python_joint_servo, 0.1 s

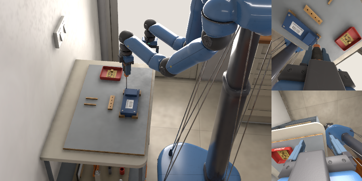R joints 46 -4 100 0 -96 49, 311 -453 102, 0 0 -100, -100 8 0, 86. L joints -48 32 65 0 -98 73, 445 -188 189, 0 0 -100, 42 -91 0, 33. Torso joints 829. Base. Camera 377 1392 1468, 1 -74 -67, -100 -1 0
right.servo_j([0.798, -0.068, 1.743, 0.000, -1.676, 0.856])
right.gripper.move(0.086)
left.servo_j([-0.838, 0.563, 1.143, -0.003, -1.704, 1.269])
left.gripper.move(0.033)
torso.move(0.829)
base.move(0.000, 0.000, 0.000)

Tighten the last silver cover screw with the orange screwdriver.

right.servo_j([0.797, -0.066, 1.741, 0.000, -1.677, 0.857])
left.servo_j([-0.834, 0.557, 1.144, -0.002, -1.697, 0.768])
left.gripper.move(0.000)
